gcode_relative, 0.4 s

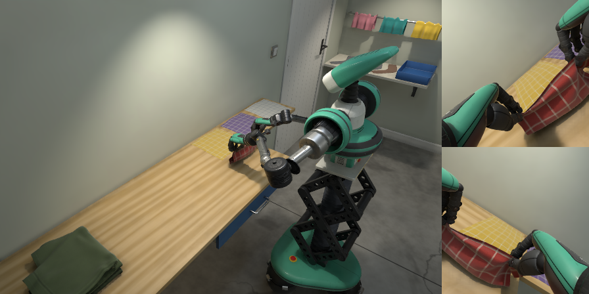R 480 50 962, 30 18 -94, 95 5 31, 0, tips 16 41 125, 22 50 126, 8 50 125, -13 47 122, -28 49 109. L 478 233 961, 31 -4 -95, -94 15 -31, 0, tips 15 -38 125, 22 -51 126, 6 -49 126, -12 -47 122, -28 -49 109. Base. Camera -337 1403 1924, 51 -65 -56, -78 -62 1

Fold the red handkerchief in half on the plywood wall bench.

T1 G91 G1 X-15.7 Y-0.6 Z-16.4 A0.3 B-2.9 C-0.2 S0.0
T2 G91 G1 X-14.5 Y-1.0 Z-17.2 A-0.5 B-3.0 C0.0 S0.0
